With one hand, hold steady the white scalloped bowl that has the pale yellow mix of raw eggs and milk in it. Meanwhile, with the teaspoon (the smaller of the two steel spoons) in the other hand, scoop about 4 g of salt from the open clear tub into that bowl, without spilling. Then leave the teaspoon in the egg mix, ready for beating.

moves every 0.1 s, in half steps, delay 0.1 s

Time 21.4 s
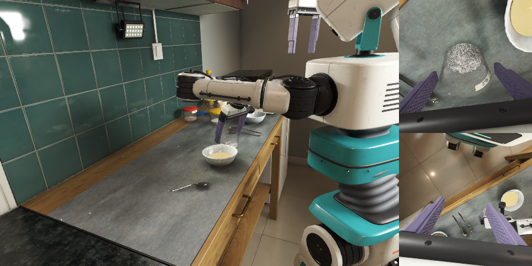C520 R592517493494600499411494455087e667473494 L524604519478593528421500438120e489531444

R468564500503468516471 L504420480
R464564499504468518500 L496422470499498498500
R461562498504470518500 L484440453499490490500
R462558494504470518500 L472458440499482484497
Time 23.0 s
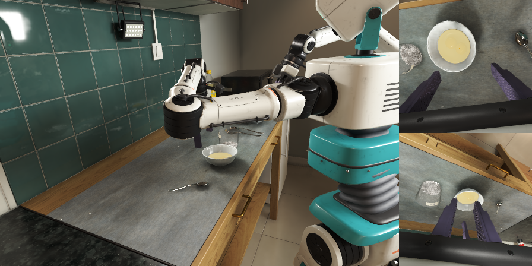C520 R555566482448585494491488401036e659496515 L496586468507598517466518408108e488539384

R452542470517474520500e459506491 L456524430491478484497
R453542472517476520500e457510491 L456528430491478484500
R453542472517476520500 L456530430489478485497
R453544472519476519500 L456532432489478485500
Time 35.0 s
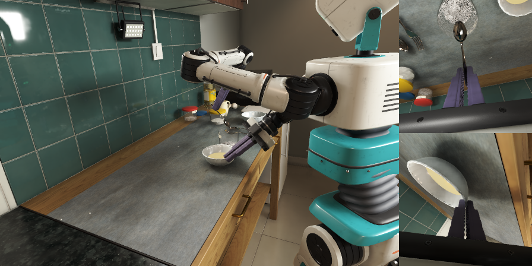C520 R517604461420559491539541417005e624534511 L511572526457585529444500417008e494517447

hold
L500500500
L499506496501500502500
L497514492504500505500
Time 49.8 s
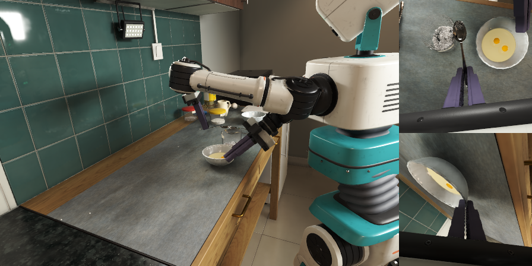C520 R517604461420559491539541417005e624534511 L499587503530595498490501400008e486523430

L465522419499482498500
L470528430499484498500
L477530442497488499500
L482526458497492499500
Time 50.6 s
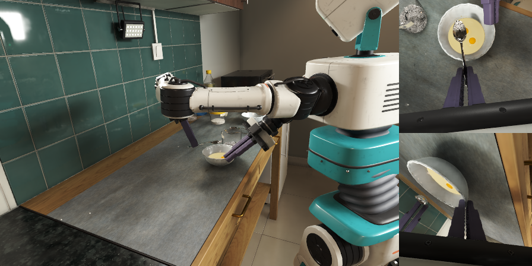C520 R517604461420559491539541417005e624534511 L488596478533594503508500400008e483533403

hold
hold
hold
L500498500497500505500
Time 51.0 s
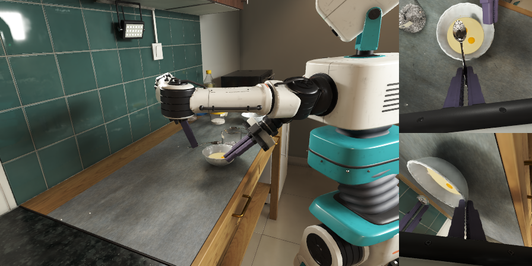C520 R517604461420559491539541417005e624534511 L488596478533594503508500400008e483533403

L500494500497500509500
L500488500495498516500
L500484500491498524500
L502482499489500531500
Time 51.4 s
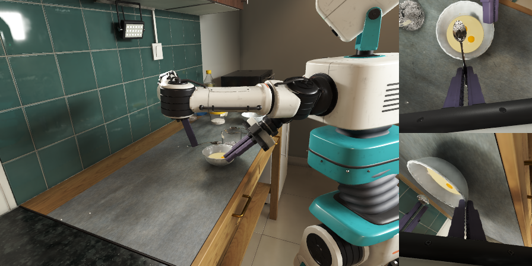C520 R517604461420559491539541417005e624534511 L488595478526597501509498400008e483533404

L504480501488500534500
L506478500488498534500e501474527
L506478500488498534500e502470531
L508480499490496533500e503472535
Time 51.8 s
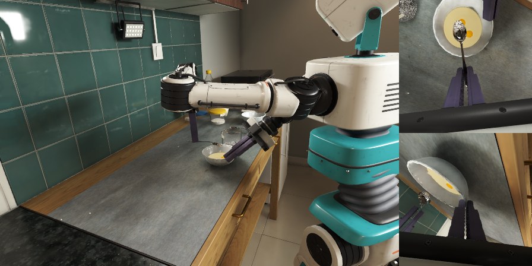C520 R517604461420559491539541417005e624534511 L489590478501600493511493401008e483529408

L511482501490496533500e504472539
L513482502490496533500
L515482501490496533500
L517482501490496533500
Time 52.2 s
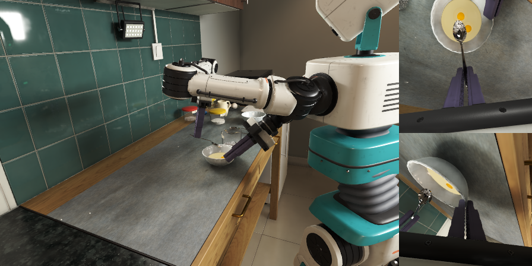C520 R517604461420559491539541417005e624534511 L491586478476596485516489402008e484522417

L519482500490494533500
L520484502490494533500
L522486501490494533500e530460570
L522488501492494532500e539454571
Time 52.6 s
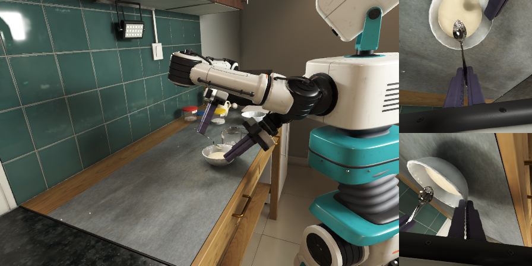C520 R517604461420559491539541417005e624534511 L495582478453585477523487404008e488516430

L524488503492494534500e546454573
L526490502492492534500e556456578
L524490503494492532500e561462575
L520494502496494525500e551474559
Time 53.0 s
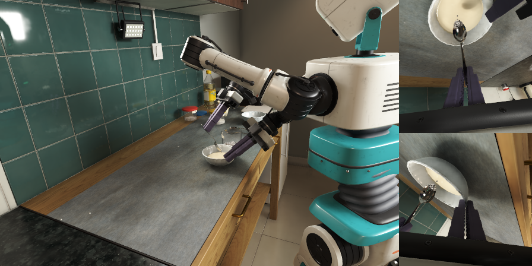C520 R517604461420559491539541417005e624534511 L500580479434569470532488406008e498506447

L515496499497496518500e539484542
L508498499499498509500
L503498501
L503488509501492496500e513486502
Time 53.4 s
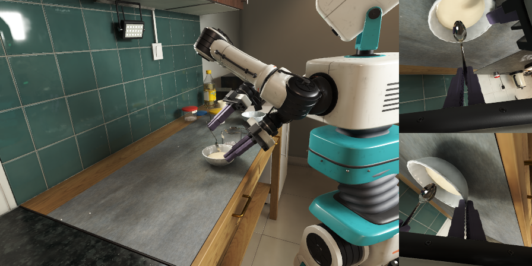C520 R517604461420559491539541417005e624534511 L503579479426558466536491407008e507502456

L507476521502484493500e524472503
L513462534505476490500e523476505
L517456539507470489500
L515464531509468489500
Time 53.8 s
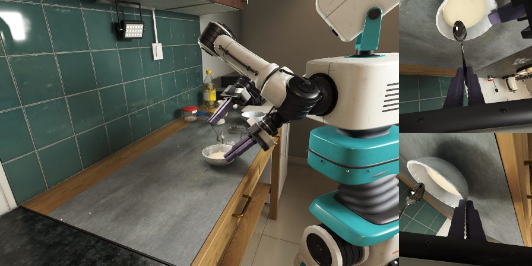C520 R517604461420559491539541417005e624534511 L505574483433562459546491412008e511498457

L513476521511468488500
L512482511511468490500
L513486506512468492500
L516490503515468493500
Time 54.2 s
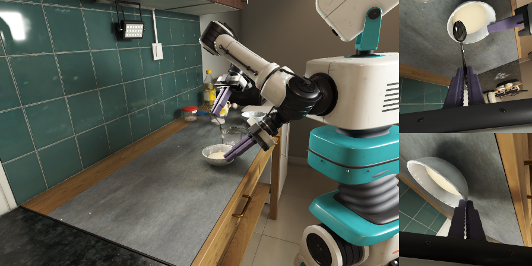C520 R517604461420559491539541417005e624534511 L508568488451571449566492425008e511498457

L518492503515466493500
L521498506515466495500
L526504515513466496500
L538514532514468497500e522492516
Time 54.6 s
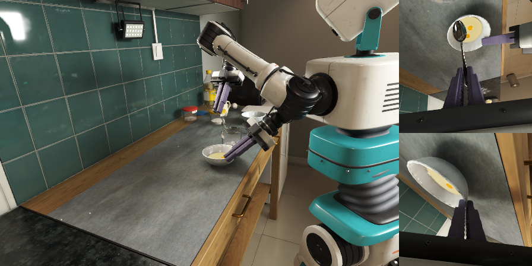C520 R517604461420559491539541417005e624534511 L512566489468579447582495443008e510498455

L547524546515470499500e556468530
L544524549513474500500e570462532
L533520542511480501500e559474527
L516514524508490499500e532488515
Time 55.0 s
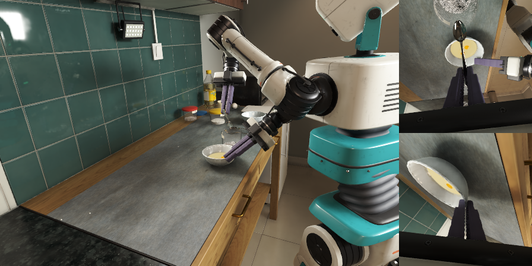C520 R517604461420559491539540417005e624534511 L521570497481584449593499463008e519494461

hold
hold
hold
L496506501496500501500
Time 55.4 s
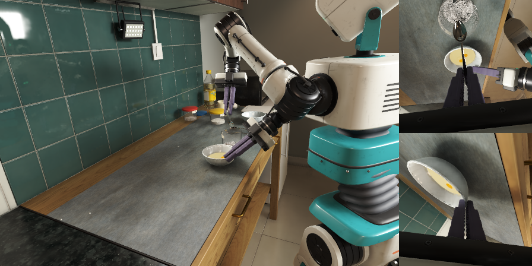C520 R517604461420559491539541417005e624534511 L523572501484586451595500468008e524492463

L493514504494500502500
L487528506489500506500e501532529
L484538508485500507500e501550540
L485546513481500506500e513564551
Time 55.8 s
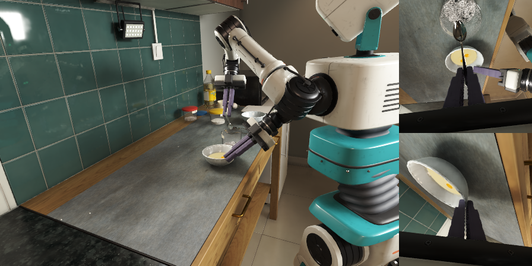C520 R517604461420559491539541417005e624534511 L521575501482583447595500468008e524496466

L490546514477500508500e528570558
L494538515477502508500e528574554
L498532513481502506500e525570542
L500530506e509546520
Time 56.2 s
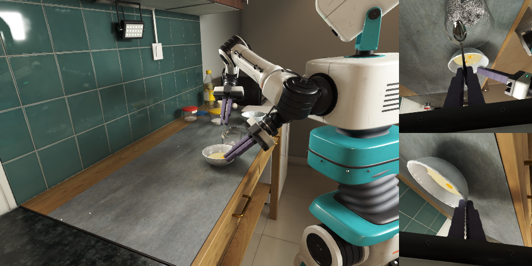C520 R517604461420559491539541417005e624534511 L519584504478572434595499468008e528511478

L500528500503500501500
L498520501510502499500
L499514503515504495500
L501512508516504492500
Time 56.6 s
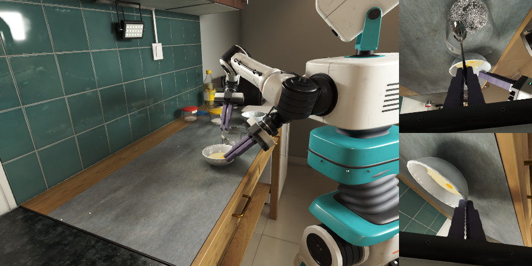C520 R517604461420559491539541417005e624534511 L519590505476571434594500467008e528516480

L501510510518506492500
L501510510519510494500
L499510511515512495500
L497506511511520494500
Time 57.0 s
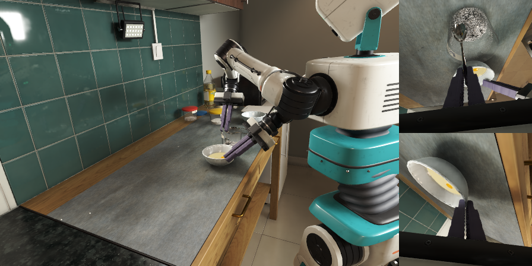C520 R517604461420559491539541417005e624534511 L519593507477580445592500462008e523511475

L496504512507528496500
L496502514503532497500
L498502513502532499500
L501502508502526499500
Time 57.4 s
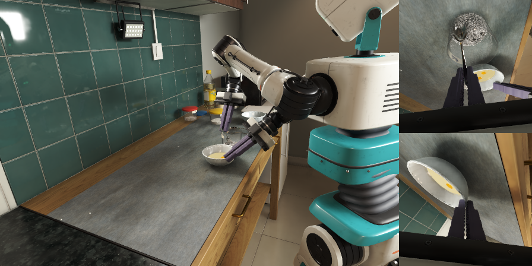C520 R517604461420559491539541417005e624534511 L518594510470584455584500445008e522508473

L503502503501520497500e487500492
L504502499503514497500
L505504496505508496500
L506502498505506496500
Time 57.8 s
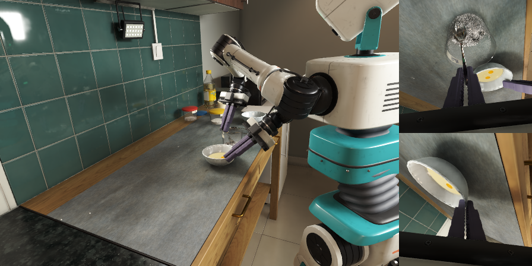C520 R517604461420559491539541417005e624534511 L519594511464585461573500432008e520507471

L504502501504504494500
L503502501504502494500
L499500503506500492500
L496498499509500491500e468502473
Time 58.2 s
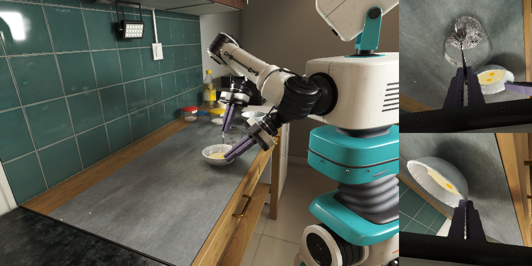C520 R517604461420559491539541417005e624534511 L520595511466588466571500430008e517506469

L494496496515500487500e453506459
L491496492518500484500
L489496491519500481500
L490498489522500478500
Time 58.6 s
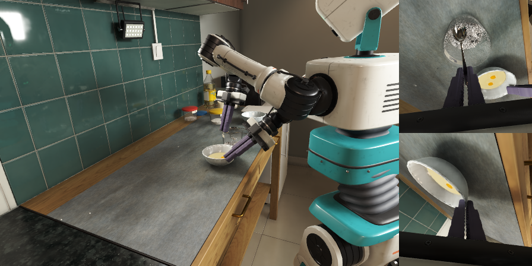C520 R517604461420559491539541417005e624534511 L518594510475594475571500430008e508507461

L491500491525500475500
L491502491525500473500
L491502492525500473500
L493504492525498475500
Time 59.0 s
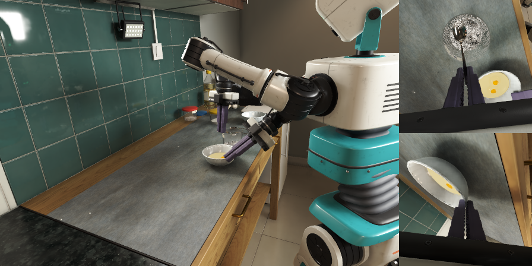C520 R517604461420559491539541417005e624534511 L516594508493599493571500429008e496509444

L495504491525498475500
L494500489525500475500
L491494486526502477500
L481480475518508484500
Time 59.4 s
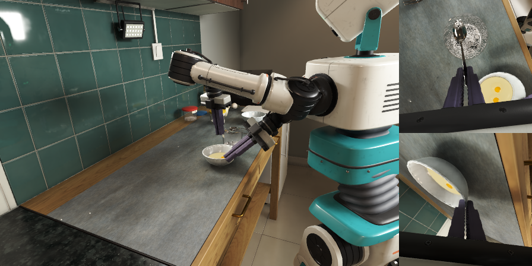C520 R517604461420559491539541417005e624534511 L515595506512598512571500430008e487517426

L469468464507518489500
L460468456503528495500
L453476453501534497500
L450486451499536498500
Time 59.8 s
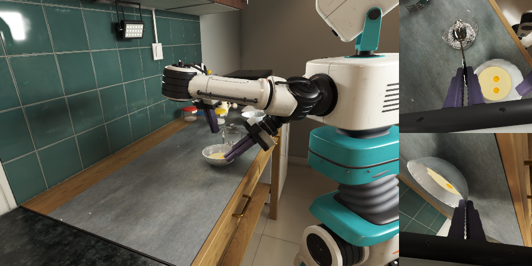C520 R517604461420559491539541417005e624534511 L508589499524595519562500421008e484524411

L450496451497536499500
L453506454500536500500
L456514456500536500500
L459522459500534500500
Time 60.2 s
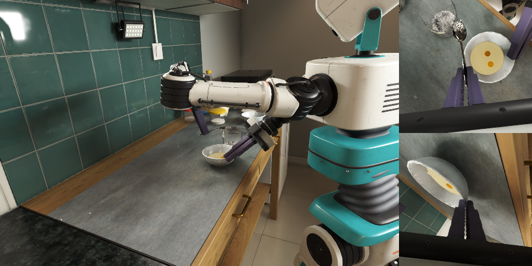C520 R517604461420559491539541417005e624534511 L498588488529595512538500408008e484529406

L465528463499532498500
L473530469499526498500
L480526477500520500500
L488518483499512503500
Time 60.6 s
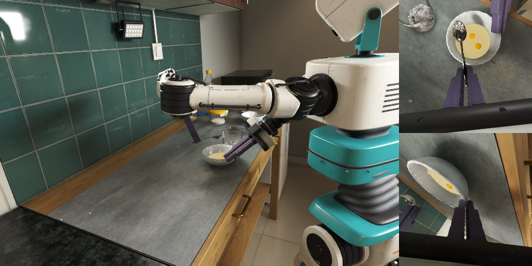C520 R517604461420559491539541417005e624534511 L490593480533594505515500401008e483531404

L492510490501508502500
L497506497500504500500
hold
L500500500
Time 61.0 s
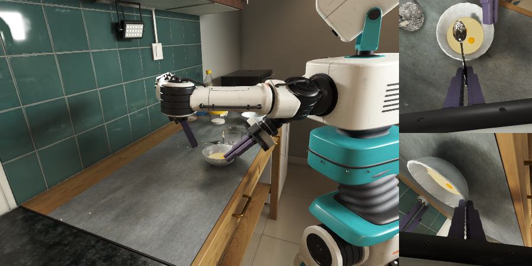C520 R517604461420559491539541417005e624534511 L488596478532595503508500400008e483532403

hold
hold
hold
hold
